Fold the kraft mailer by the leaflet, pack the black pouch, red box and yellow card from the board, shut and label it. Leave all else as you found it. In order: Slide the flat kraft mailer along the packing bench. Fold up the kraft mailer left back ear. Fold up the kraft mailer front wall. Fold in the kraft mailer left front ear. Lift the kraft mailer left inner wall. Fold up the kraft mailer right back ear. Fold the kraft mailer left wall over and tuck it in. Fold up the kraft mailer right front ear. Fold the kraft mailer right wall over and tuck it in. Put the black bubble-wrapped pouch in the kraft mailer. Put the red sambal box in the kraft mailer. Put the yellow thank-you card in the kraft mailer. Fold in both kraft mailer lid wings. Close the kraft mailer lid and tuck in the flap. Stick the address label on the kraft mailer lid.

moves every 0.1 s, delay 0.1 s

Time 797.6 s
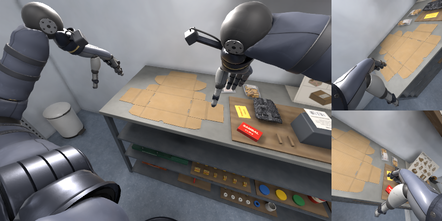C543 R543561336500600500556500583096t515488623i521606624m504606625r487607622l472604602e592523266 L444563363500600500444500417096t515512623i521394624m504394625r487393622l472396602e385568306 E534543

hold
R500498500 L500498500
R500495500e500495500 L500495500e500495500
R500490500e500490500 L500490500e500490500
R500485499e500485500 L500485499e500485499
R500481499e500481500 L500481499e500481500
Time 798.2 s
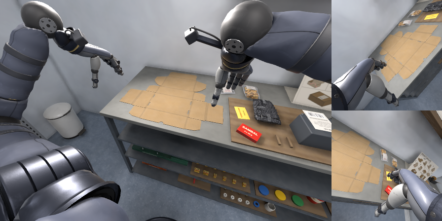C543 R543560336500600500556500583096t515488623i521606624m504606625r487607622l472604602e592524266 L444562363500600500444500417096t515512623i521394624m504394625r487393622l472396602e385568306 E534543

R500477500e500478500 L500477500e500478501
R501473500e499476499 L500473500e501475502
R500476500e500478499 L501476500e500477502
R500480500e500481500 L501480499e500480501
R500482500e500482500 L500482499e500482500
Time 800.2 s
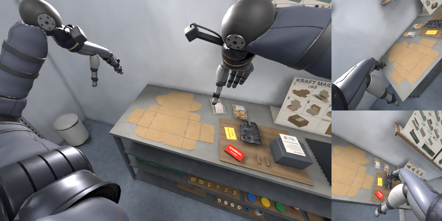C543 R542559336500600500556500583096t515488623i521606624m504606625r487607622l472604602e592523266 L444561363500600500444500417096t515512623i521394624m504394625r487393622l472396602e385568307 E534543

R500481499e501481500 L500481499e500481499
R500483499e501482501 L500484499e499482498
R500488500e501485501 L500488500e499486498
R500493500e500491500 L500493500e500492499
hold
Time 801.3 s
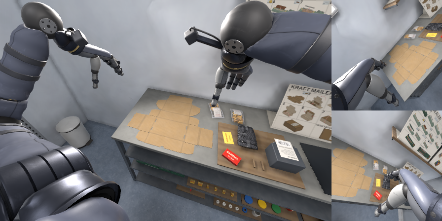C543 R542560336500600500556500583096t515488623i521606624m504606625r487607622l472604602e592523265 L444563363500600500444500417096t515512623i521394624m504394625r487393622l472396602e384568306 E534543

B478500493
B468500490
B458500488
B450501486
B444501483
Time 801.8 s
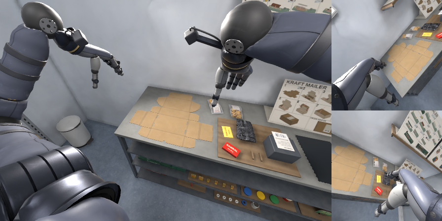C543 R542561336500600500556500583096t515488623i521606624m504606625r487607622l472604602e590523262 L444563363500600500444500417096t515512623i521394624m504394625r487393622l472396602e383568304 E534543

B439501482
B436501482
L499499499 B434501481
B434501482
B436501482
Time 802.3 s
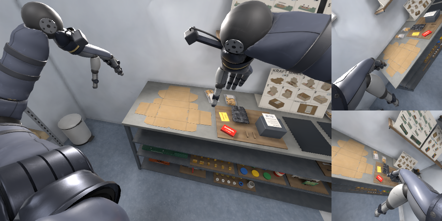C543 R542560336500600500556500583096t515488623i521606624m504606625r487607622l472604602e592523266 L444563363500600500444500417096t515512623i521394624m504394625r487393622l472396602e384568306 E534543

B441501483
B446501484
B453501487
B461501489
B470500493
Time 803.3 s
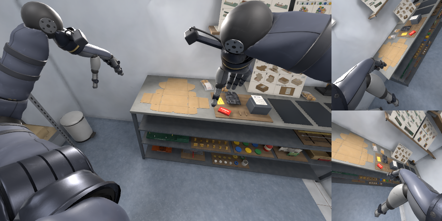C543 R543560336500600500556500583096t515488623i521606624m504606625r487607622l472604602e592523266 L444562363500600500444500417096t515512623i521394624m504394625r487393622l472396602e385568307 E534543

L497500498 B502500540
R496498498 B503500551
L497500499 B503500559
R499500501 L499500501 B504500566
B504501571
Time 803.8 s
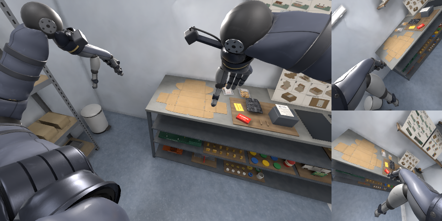C543 R542560336500600500556500583096t515488623i521606624m504606625r487607622l472604602e592523266 L444563363500600500444500417096t515512623i521394624m504394625r487393622l472396602e385568306 E534543

R500500500 B504501574
B504501575
L498499498 B504501574
B504501571
B504500566
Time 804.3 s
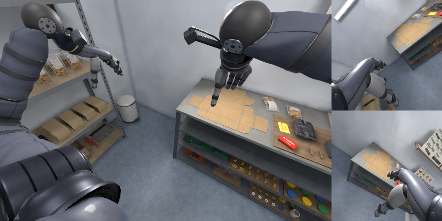C543 R542560337500600500556500583096t515488623i521606624m504606625r487607622l472604602e591523269 L443563363500600500444500417096t515512623i521394624m504394625r487393622l472396602e383568303 E534543

B503500559
L502500500 B503500550
B502500540
R501500499 B501500528
R502500499 L502499499 B501500516
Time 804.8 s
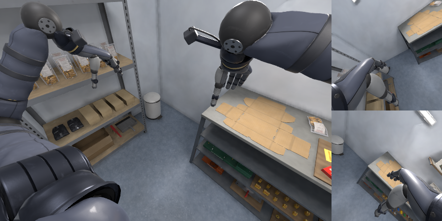C543 R542560336500600500556500583096t515488623i521606624m504606625r487607622l472604602e592523267 L444563363500600500444500417096t515512623i521394624m504394625r487393622l472396602e384568305 E534543

R503500499 L503499499 B502500505
B508500497
B518500491
B529500486
B539500481
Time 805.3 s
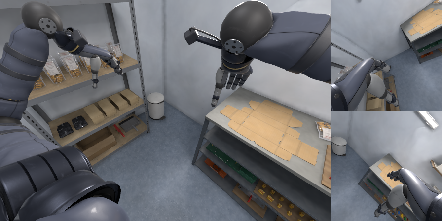C543 R543560337500600501556499583096t515488623i521606624m504606625r487607622l472604602e593523267 L444562363500600501444501417096t515512623i521394624m504394625r487393622l472396602e386568308 E534543

B548499477
R504501502 L504501503 B555499475
B561499474
B564498473
B566498471
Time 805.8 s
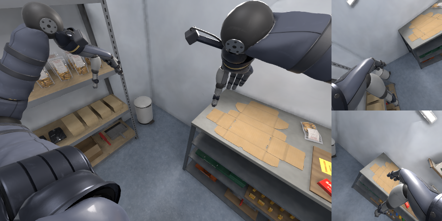C543 R543560336500600500556500583096t515488623i521606624m504606625r487607622l472604602e592523266 L444563363500600500444500417096t515512623i521394624m504394625r487393622l472396602e385568307 E534543

B565498473
B563499475
B559499476
B554499477
B546499480
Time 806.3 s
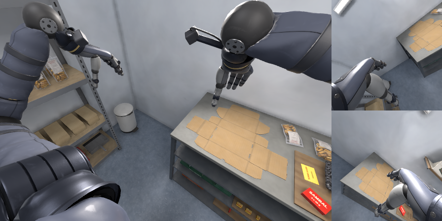C543 R543560336500600500556500583096t515488623i521606624m504606625r487607622l472604602e592523265 L444563363500600500444500417096t515512623i521394624m504394625r487393622l472396602e384568306 E534543

B537499484
R498499497 L498498497 B528500489
L497498496 B517500494
hold
hold
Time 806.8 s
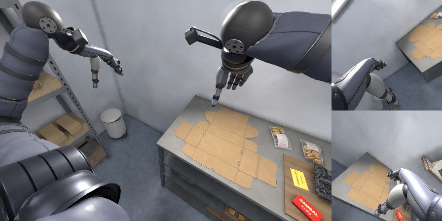C543 R542561336500600500556500583096t515488623i521606624m504606625r487607622l472604602e591523265 L444563363499600500444500417096t515512623i521394624m504394625r487393622l472396602e384568305 E534543

hold
R499499499
hold
hold
hold
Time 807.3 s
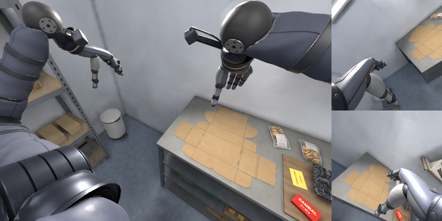C543 R543560336500600500556500583096t515488623i521606624m504606625r487607622l472604602e592523266 L444562363500600500444500417096t515512623i521394624m504394625r487393622l472396602e385568307 E534543

hold
hold
hold
E497501
E479507
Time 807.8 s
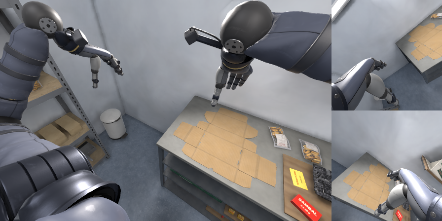C543 R543560336500600500556500583096t515488623i521606624m504606625r487607622l472604602e592523266 L444562363500600500444500417096t515512623i521394624m504394625r487393622l472396602e385568307 E534543

E449518
E416529
E394536
E389538
E403533
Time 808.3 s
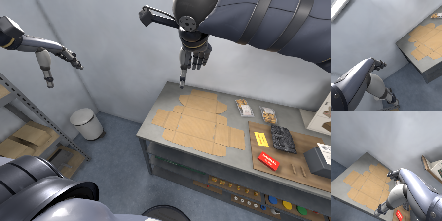C549 R509558346500600500529500596096t515488623i521606624m504606625r487607622l472604602e577521293 L407560342500600500471500404096t515512623i521394624m504394625r487393622l472396602e367566270 E517549

E434523
hold
hold
hold
hold
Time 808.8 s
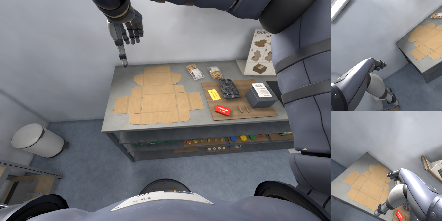C556 R469556344500600500494500600096t515488623i521606624m504606625r487607622l472604602e551519318 L374558305500600500506500400096t515512623i521394624m504394625r487393622l472396602e362564224 E497556

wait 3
L500500500
L498502501500499499500
L495505502500498498500
L491509503500496497500e502509501
L488513505500495496500e502512501
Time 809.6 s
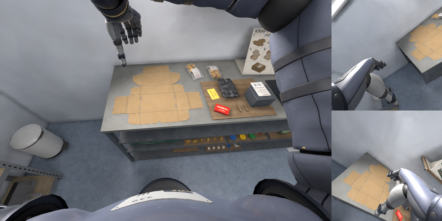C556 R468556344500600500493500600096t515488623i521606624m504606625r487607622l472604602e551519318 L373560305502600500508500400096t515512623i521394624m504394625r487393622l472396602e362564223 E496556

L486517507501494495500e503515500
L485522508500493494500e504518501
L485526510500492493500e505519504
L485532513500492492500e507524505
L486537516499492492500e508526508
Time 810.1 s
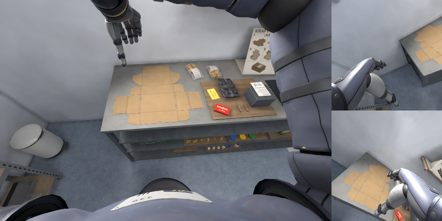C556 R468556344500600500493500600096t515488623i521606624m504606625r487607622l472604602e551519318 L365572310514599501521498402096t515512623i521394624m504394625r487393622l472396602e364573224 E496556

L490541519498492492500e509527511
L495545522498493492500e510527514
L500548526498494493500e512528518
L507550530497495494500e514528522
L515550533497497494500e515527526
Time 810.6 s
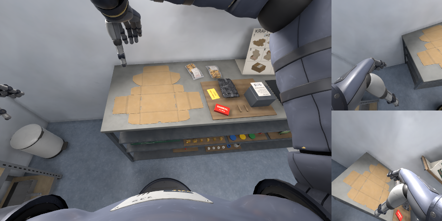C556 R468556344500600500493500600096t515488623i521606624m504606625r487607622l472604602e551519318 L363599324530595499534488407096t515512623i521394624m504394625r487393622l472396602e371590234 E496556

L522549537497499495500e517525529
L529547540496500497500e518522533
L536543542496502499500e519518535
L541538543497504501500
L545532542498505502500
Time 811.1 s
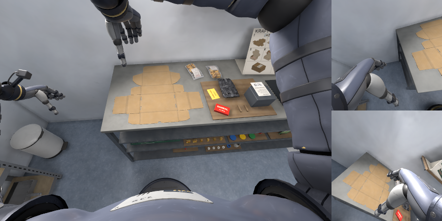C556 R468556344500600500493500600096t515488623i521606624m504606625r487607622l472604602e551519318 L378622343535593491531479407096t515512623i521394624m504394625r487393622l472396602e378599249 E496556

L547526541499506504500
L548520540499507506500e520503536
L547515538500507507500e519498535
L544510534501507508500e519497532
L542505531502507508500e518496529
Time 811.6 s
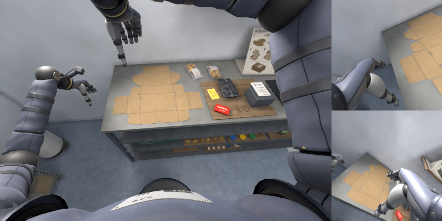C556 R468556344500600500493500600096t515488623i521606624m504606625r487607622l472604602e551519318 L403635365524596484521479405096t515512623i521394624m504394625r487393622l472396602e390602270 E496556

L538502527502507509500e517494527
L533500524503507509500e515493524
L528498520503506507500e513493520
L523497516503505506500e511493516
L517496513502504506500e509494513
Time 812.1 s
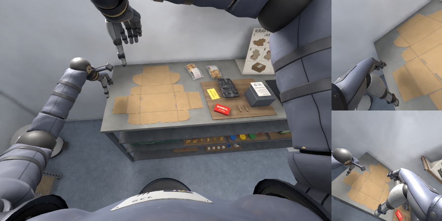C556 R468556344500600500493500600096t515488623i521606624m504606625r487607622l472604602e551519318 L420635379507599486511485402096t515512623i521394624m504394625r487393622l472396602e399599284 E496556

L513497509502503504500e507496510
L508498506501502503500e504497505
hold
hold
hold
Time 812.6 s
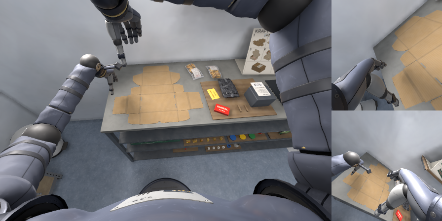C556 R468556344500600500493500600096t515488623i521606624m504606625r487607622l472604602e551519318 L425634383501599488508488401096t515512623i521394624m504394625r487393622l472396602e402597289 E496556

hold
R497502498498500502500
R493505496495501506500
R489508493491501510500e502508503
R484510490488502513500e503510504
R480510487484503517500e503514505
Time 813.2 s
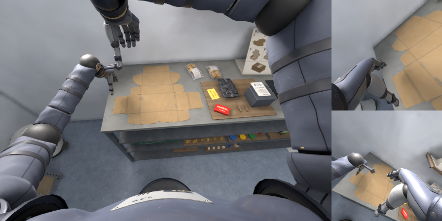C556 R465558342492599493494507600096t515488623i521606624m504606625r487607622l472604602e551521319 L425634383501599488508488401096t515512623i521394624m504394625r487393622l472396602e402597289 E496556

R476509484480504521500e504519506
R473506482476506524500e505523507
R470501481472509526500e505527507
R469494481467511528500e506529506
R470487484462514530500e508531505
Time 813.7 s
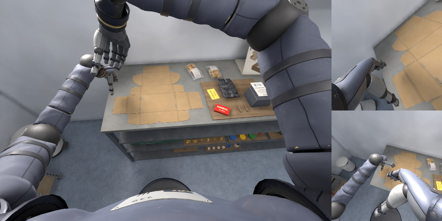C556 R450561331452577459494544590096t515488623i521606624m504606625r487607622l472604602e553532322 L425634383501599488508488401096t515512623i521394624m504394625r487393622l472396602e402597289 E496556

R473478491457517531500e510534504
R478470500452519531500e508540503
R485465513447520531500e509541501
R494464529442522531500e509542499
R505466546438523531500e511544496
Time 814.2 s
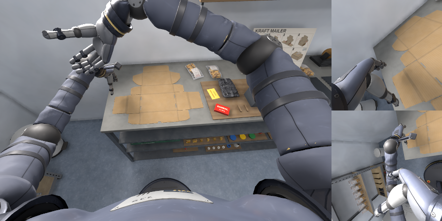C556 R434545329413492451474591532096t515488623i521606624m504606625r487607622l472604602e557551324 L425634383501599488508488401096t515512623i521394624m504394625r487393622l472396602e402596289 E496556

R517476562435523531500e510546493
R530491576432523531500e511546490
R542510586429522531500e511547486
R553533590428522532500e511547483
R562557586428523533500
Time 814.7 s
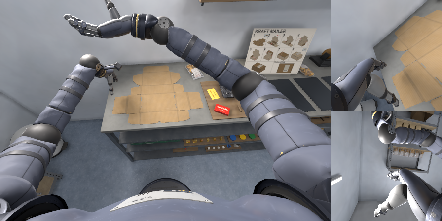C556 R447534368436438545423546455096t515488623i521606624m504606625r487607622l472604602e563575320 L425634383501599488508488401096t515512623i521394624m504394625r487393622l472396602e402597289 E496556

R568579577430523534500
R572592563434525533500
R574598547440527531500
R574592533447528527500
R571580521454528522500
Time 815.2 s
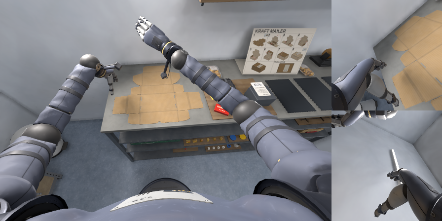C556 R486579409491521597414449503096t515488623i521606624m504606625r487607622l472604602e570595309 L425634383501599488508488401096t515512623i521394624m504394625r487393622l472396602e402597289 E496556

R567564511460527517500
R561552502465525514500
R555543496468523511500
R548536490470521509500
R540529485473518508500
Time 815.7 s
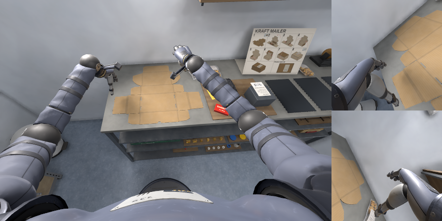C556 R522617413512583555452456576096t515488623i521606624m504606625r487607622l472604602e576599304 L425634383501599488508488401096t515512623i521394624m504394625r487393622l472396602e402597289 E496556

R534525482476515508500
R528520480478513507500e509495500
R523516480480512506500e508494501
R518512482482510505500e506496501
R514509483485507504500
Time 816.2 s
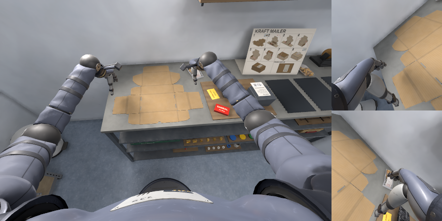C556 R539631401507599510482492598096t515488623i521606624m504606625r487607622l472604602e580598304 L425634383501599488508488401096t515512623i521394624m504394625r487393622l472396602e402597289 E496556

R510506486488505503500
R507505489491504503500
R505502493495503502500
R503501496497501500500
R501500499499500500500
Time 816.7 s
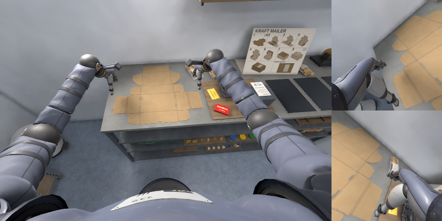C556 R545634393501599489491511599096t515488623i521606624m504606625r487607622l472604602e582597304 L425634383501599488508488401096t515512623i521394624m504394625r487393622l472396602e402596289 E496556

hold
hold
R499520505t500502501i500498501m500497500r500498500l500498501 L500519506t500498501i500502501m500502500r500503500l500502501
R499539511t500510501i500490501m500490500r500490500l500493504 L499539512t500490501i500510501m500510500r500510500l500507504
R498547514t500509502i500496501m500498500r500494500l500496502 L499548514500499500500t500491502i500504501m500502500r500505500l500503502
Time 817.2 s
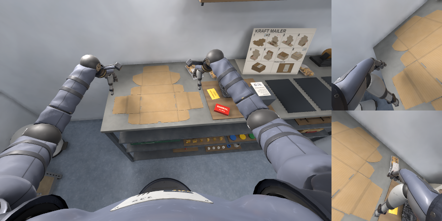C556 R545640395501599488491512599096t515489624i521604625m504604625r488605622l472603603e579598305 L425639385501599488508487401096t515510624i521396625m504395625r488395622l472397603e405598291 E496556

R499542514500500499500t500504500i500497500m500498500r500498500l500501500 L499543513t500496500i500503500m500502500r500502500l500499500
R499526508t500505501i500498500m500498500r500497500l500498501 L499526507t500497501i500502500m500501500r500503500l500503501
Rt500519501i500489501m500493500 L499508502501500500500t500482501i500510501m500507500
R500499499t499500500i500499500m500499500l500498501 Lt500499500i500502500m500503500l500499500
Rt500509500i500495501m500497500 Lt500496500i500503500m500502500l500500501
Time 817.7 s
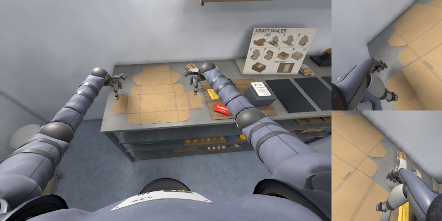C556 R544654399502599487491513599078t515503626i521595626m504598625r488597622l472598606e573599305 L424654389501599488509487401080t515498626i521405626m504402625r488403622l472403606e410599292 E496556

R500503499t500491499i500503499m500499500 L500502499t500509498i500497499l501502501
R501514496t500493499m500499500 L501514496l501503501
R502525493 L502525493t500505499
R502526493 L502526493
R500519496 L501519496
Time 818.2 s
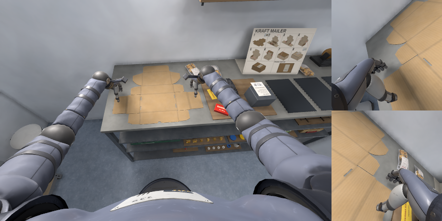C556 R545660397502599487491513599082t515499625i521595625m504596625r488596622l472597606e573601304 L425660387501599488509488401083t515502624i521404625m504403625r488403622l473406607e411601290 E496556

R500510498 L501510499
R500504499 L500503500
hold
L500502500
R501503498 L500502499m500501500
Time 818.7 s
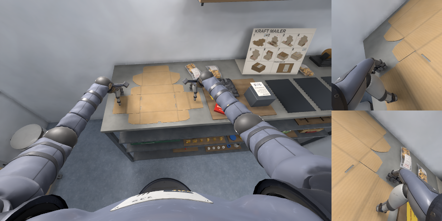C556 R545664397502599489491511599083t515498625i521595625m504595625r488596622l472597606e572602303 L425665386501599488509488401083t515502624i521404625m504403625r488403622l473407608e412603290 E496556

R501503493 L501502494
R501503486 L501502487
R502503478 L501502477
R503503471e521510480 L501502470m500502501
R503503468e523510478 L502502467
